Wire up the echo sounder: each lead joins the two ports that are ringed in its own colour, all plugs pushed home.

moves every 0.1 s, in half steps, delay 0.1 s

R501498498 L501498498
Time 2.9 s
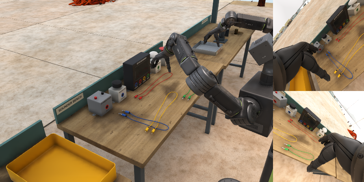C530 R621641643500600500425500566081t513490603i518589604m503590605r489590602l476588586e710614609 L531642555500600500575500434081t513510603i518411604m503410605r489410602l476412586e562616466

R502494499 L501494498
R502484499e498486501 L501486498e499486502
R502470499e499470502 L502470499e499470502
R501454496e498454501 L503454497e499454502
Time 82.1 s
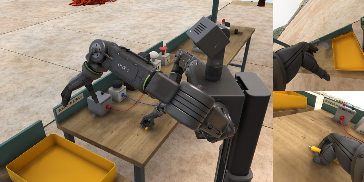C530 R509741549484591462408500539005t515526591i515550592m505537562r491534555l482533550e568647598 L452608424500600500600500494081t513510603i518411604m503410605r489410602l476412586e530581373

Rt501504497i501496497m500500498r500500498l500500498
Rt501508495i501493495m500500497
Rr500500498
R502494499t501509497i502491496m500500497r500500498l501500498
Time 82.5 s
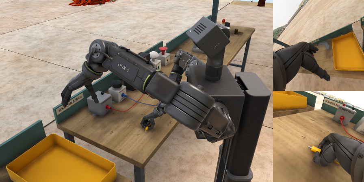C530 R509741549484591462408500539004t515527590i515549591m506537560r492534554l482533548e568648598 L452608424500600500600500494081t513510603i518411604m503410605r489410602l476412586e530581373

R501486498500502500500r500500498
R494470500497512497500m500500497r500500498l501500498
R482454503497524491500r500500498l500500498
R462446508494540486500
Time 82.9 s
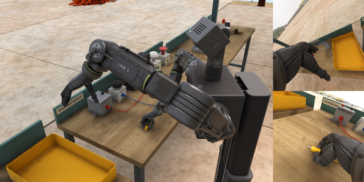C530 R508738549484591462409501542004t515527590i517549592m506537557r492534551l483533546e568646598 L452608424500600500600500494081t513510603i518411604m503410605r489410602l476412586e530581373

R442444512491548481500m500500498r500500498l500500498
R422448519487554480500e463496497
R406452522485556479500t501509496m500500498r500501498l500501498
R393458525485558481500
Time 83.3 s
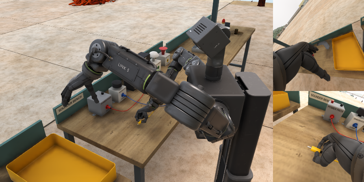C530 R498729551483591462426513565004t515527590i517549592m506537555r492534549l482533544e566644598 L452608424500600500600500494081t513510603i518411604m503410605r489410602l476412586e530581373

R386464525482558482500m500501498r500501498
R386466525482558484500
R391468522479556486500
R409470519481552488500
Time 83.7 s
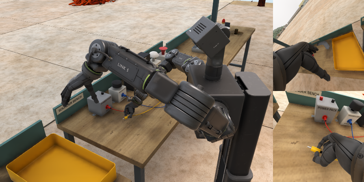C530 R478723556479589459454528584004t515527590i517549592m506538553r492535547l482534543e555646596 L452608424500600500600500494081t513510603i518411604m503410605r489410602l476412586e530581373

R429474514484544491500
R460482509489528495500
R482490505
R498496501500504500500
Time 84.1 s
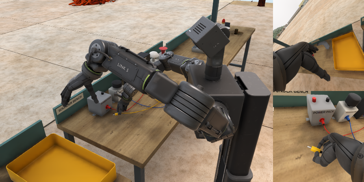C530 R466720558473586456476538589004t515527590i517549592m506538553r492535547l482534543e546648593 L451608424500600500600500494081t513510603i518411604m503410605r489410602l476412586e530581373

hold
hold
hold
B500498499
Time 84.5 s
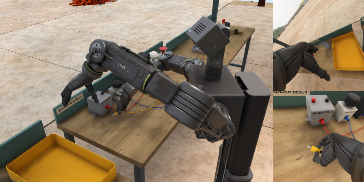C530 R466719559473586457477538590004t515527590i517549592m506538553r492535547l482534543e545648593 L452608424500600500600500494081t513510603i518411604m503410605r489410602l476412586e530581373

B499494497
B499489495
B498483492
B497476489
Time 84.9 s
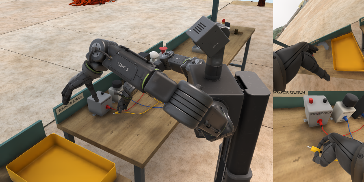C530 R467719562473586457478537590004t515527590i517549592m506538553r492535547l482534543e546648595 L452608428500600500600500493081t513510603i518411604m503410605r489410602l476412586e530581376

B496470487
B496465484
B495460481
B494455479
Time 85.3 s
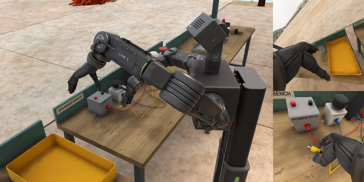C530 R474719581471586459482537591004t515527590i517549592m506538553r492535547l482534543e553648609 L453608447500600500599500489081t513510603i518411604m503410605r489410602l476412586e529581390

B493451478
B493447476
B492444474
B492440472
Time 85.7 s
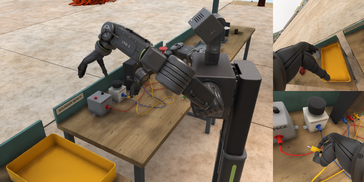C530 R486719609468586461488537592004t515527590i517549592m506538553r492535547l482534543e567648631 L456608477500600500598500482081t513510603i518411604m503410605r489410602l476412586e528581414

B491437471
B491435470
B491434469
Rt502509496r500501500l500501500 B491432468
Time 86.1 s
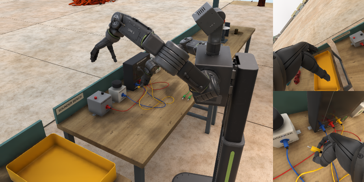C530 R505719644465586463496538593004t515527590i517549592m506538553r492535547l482534543e586648658 L463608516500600500596500474081t513510603i518411604m503410605r489410602l476412586e529581445

B490432468
B490432468
B491432469
B491433469
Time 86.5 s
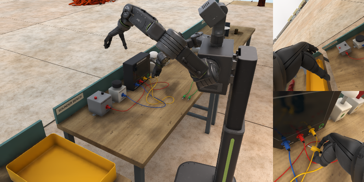C530 R528719680461586467505538593004t516527590i517549592m506538553r492536547l482535543e611648686 L474608556500600500594500465081t513510603i518411604m503410605r489410602l476412586e533581479

B491435470
B491437471
B492440472
B492443474
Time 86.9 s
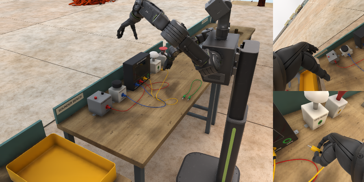C530 R553720712459586470513538592004t516527590i517549592m506538553r492536547l482535543e636648710 L488608593500600500590500457081t513510603i518411604m503410605r489410602l476412586e540581511

B493447475
B493451477
B494455479
B495460482
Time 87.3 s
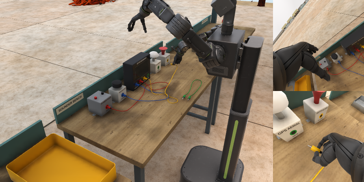C530 R575720735456586473519538591004t516527590i517549592m506538553r492536547l482535543e658648729 L502608621500600500587500450081t513510603i518411604m503410605r489410602l476412586e548581537

B496465484
B496471486
B497476489
B498482492
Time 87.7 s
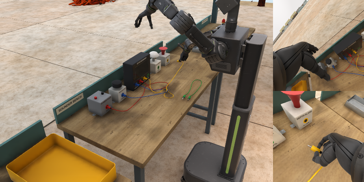C530 R590720750455586475523538590004t516527590i517549592m506538553r492536547l482535543e674648740 L512608639500600500584500446081t513510603i518411604m503410605r489410602l476412586e555581554

B499488495
B499494497
hold
hold
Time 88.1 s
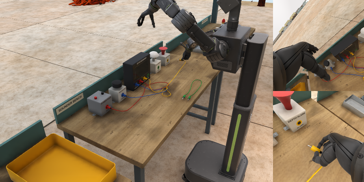C530 R595720754455586476525538589004t516527590i517549592m506538553r492536547l482535543e680648744 L515608645500600500584500445081t513510603i518411604m503410605r489410602l476412586e557581560

hold
hold
hold
R482514534496514501500
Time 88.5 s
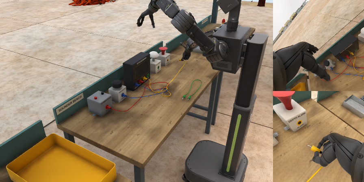C530 R594719754455586476525538589004t516527590i517549592m506538553r492536547l482535543e680648744 L515608644500600500584500445081t513510603i518411604m503410605r489410602l476412586e557581561

R461530568489528503500
R446542592486536504500
R439548599486538504500
R432548595488540505500
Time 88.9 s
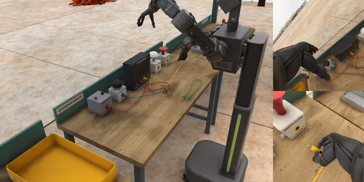C530 R588725765451584478537543582004t516527590i517549592m506538553r492536547l482535543e673652744 L515608644500600500584500445081t513510603i518411604m503410605r489410602l476412586e557581561

R431546584488538507500
R450530556492528506500
R473516528
hold
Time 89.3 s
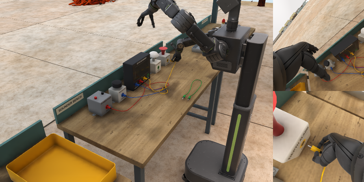C530 R577732778444581482550550570004t516527590i517549592m506538553r492536547l482535543e657658741 L515608644500600500584500445081t513510603i518411604m503410605r489410602l476412586e557581560

R500500500502502501500
R502498499
hold
R500498500500496500500
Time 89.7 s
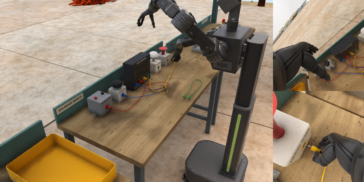C530 R577732779444581483551550570004t516527590i517549592m506538553r492536547l482535543e655659740 L515608644500600500584500445081t513510603i518411604m503410605r489410602l476412586e557581560

R497498503501488498500
R494498505501484498500
R490498505
R490498505500494500500
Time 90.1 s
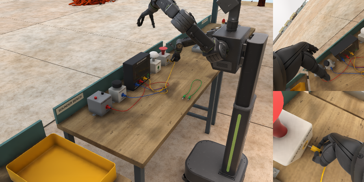C530 R576732779446582480547550573004t516527590i517549592m506538553r492536547l482535543e654659740 L515608644500600500584500445081t513510603i518411604m503410605r489410602l476412586e557581560

R488496507
R490496505
hold
hold
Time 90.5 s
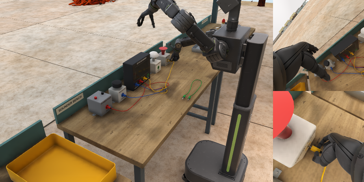C530 R574732780446582479546550573004t516527590i517549592m506538553r492536547l482535543e651660739 L515608644500600500584500445081t513510603i518411604m503410605r489410602l476412586e557581560

hold
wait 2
R500498500t502512495i501489493
R498498501t503519489i503482487m500499501
R496498501503504505500t503523485i504479483e494496500
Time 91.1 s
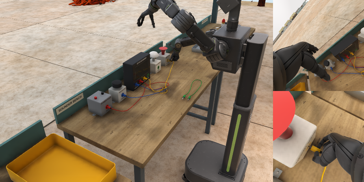C530 R574732781446581479546550573004t516527590i516549592m506538553r492536547l482535543e650660739 L515608644500600500584500445081t513510603i518411604m503410605r489410602l476412586e557581560

R493498502507508511500t504523485
R493498504507508511500t504524484i506478483m500500499
R491498503
R488496505
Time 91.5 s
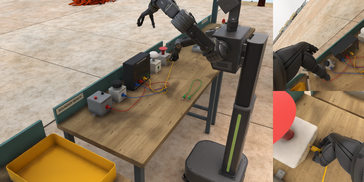C530 R572732781442580483546550573003t516527590i515548592m506537553r492536547l482535543e651659739 L515608644500600500584500445081t513510603i518411604m503410605r489410602l476412586e557581561

R486496504
R484496506
R486496506
R488496505
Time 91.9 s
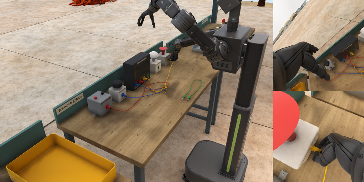C530 R571732782441579483547550573003t516528591i515549592m506537553r492536547l482535543e649659739 L515608644500600500584500445081t513510603i518411604m503410605r489410602l476412586e557581561

R488496505
Rt503523484i506477481
hold
hold
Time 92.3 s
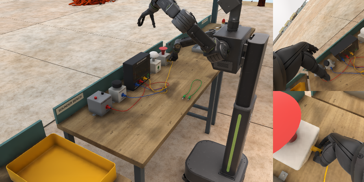C530 R571732782441579484547550573003t514528590i515549593m506537553r492536547l482535543e648660738 L515608644500600500584500445081t513510603i518411604m503410605r489410602l476412586e557581561

hold
R498498499t503513493i503486492
R505498497t501500500i500499500
R507498498t500499500i500501500
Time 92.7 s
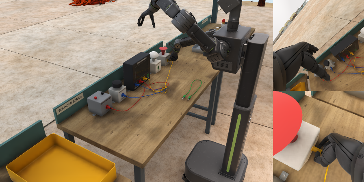C530 R570732782441579484547550573003t513528590i515549593m506537553r492536547l482535543e648660738 L515608644500600500584500445081t513510603i518411604m503410605r489410602l476412586e557581561

R509496497t501498500i500502500
R514490494t501498500i500502500
R523482492500498500500t500497500i499503500
R530472482501492498500t500493500i499508499m500499504r500500501l500498502
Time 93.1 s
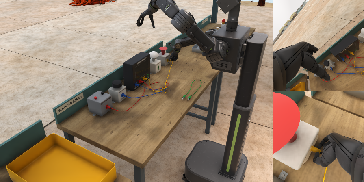C530 R572731782441579484546550573007t514525590i515551593m506537553r492536547l482535543e650659739 L514608644500600500584500445081t513510603i518411604m503410605r489410602l476412586e557581560

R536466471505482497500t500496500i499506499m500499506r500497503l500499502
R536462456507468496500m500499507r500498505l500498505
R535462446512454495500m500500505r500499503l500500503
R534464429516444494500m500500504r500500502l500500502
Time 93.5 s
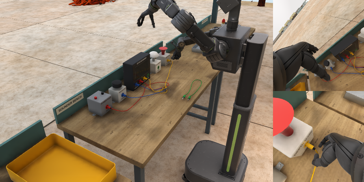C530 R577726777445581479538546580014t514520590i514558592m506536559r492534551l482533546e659656742 L515608644500600500584500445081t513510603i518411604m503410605r489410602l476412586e557581560

R532468412518438495500r500500502l501500501e566470509
R531472395520434497500l500500501
R529476381520434497500r500500502l500500501
R526480370519432499500r500500502l500500501
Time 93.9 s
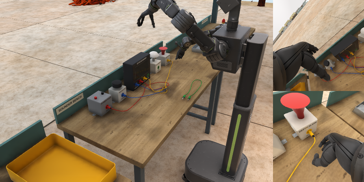C530 R583720762456585471508536593014t514520590i514558592m506536562r492534553l482533548e671651744 L515608644500600500584500445081t513510603i518411604m503410605r489410602l476412586e557581560

R524486361518432501500l501499502
R521490352517432505500
R519494345517434507500
R516498340518434510500e507506498
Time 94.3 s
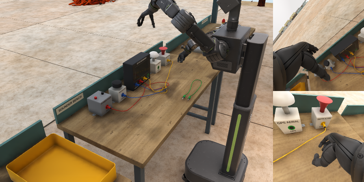C530 R587718739467588466471524593014t514520590i514558592m506536562r492534555l482533550e679650744 L515608644500600500584500445081t513510603i518411604m503410605r489410602l476412586e557581561

R513504335518432510500e494516498
R511506334516432511500e482524497
R512510333513432512500
R511512334513434514500
